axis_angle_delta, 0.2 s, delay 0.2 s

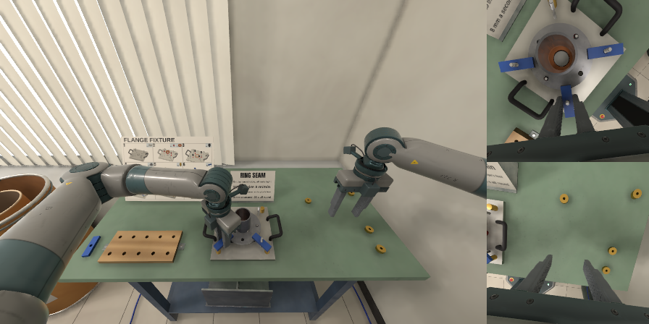R 488 -339 294, 0 0 -100, 0 -100 0, 70. L 440 67 207, 0 0 -100, -71 -71 0, 22. Base. Head 0 35. Camera 143 -1 749, 81 0 -58, 0 -100 0

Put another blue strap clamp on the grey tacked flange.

right position: 0.0 0.0 0.0
left position: 0.3 -0.2 0.0; rotation: -0.89 0.40 -0.20 0.2; gripper: 0.0
base: 0.0 0.0 0.0
